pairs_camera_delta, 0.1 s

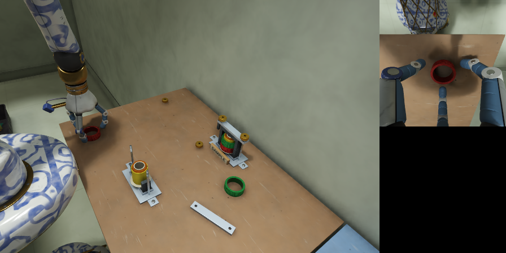R -338 9 819, -6 78 62, -6 -63 78, 78, tips 0 -47 147, 41 24 147, -41 23 147. Base. Camera 1430, 6 -77 -64

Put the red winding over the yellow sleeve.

position x=-1 y=+7 z=+5 rotation rx=+0.1 ry=+0.0 rz=-0.1 grip=+1 thumb thumb_x=+0 thumb_y=+0 thumb_z=+0 index index_x=+0 index_y=+0 index_z=+0 middle middle_x=+0 middle_y=+0 middle_z=+0 | base forward=+0 left=+0 turn_left=+0.0
